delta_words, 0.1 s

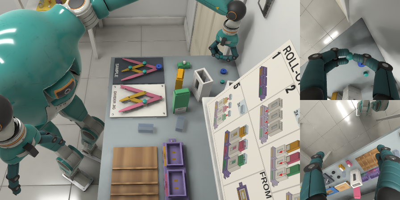R -283 613 244, 0 100 0, 49 0 87, 126, tips 0 -75 146, 12 74 147, -12 74 147. L 301 794 785, 0 100 0, 78 0 -62, 7, tips 0 14 129, 12 -10 130, -12 -10 131. Base. Camera 823, 0 81 58, 100 1 0

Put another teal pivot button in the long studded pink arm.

R right 0 L left 16 up 25 near 2 cw 1 close 7t500498499i500502499m500502499
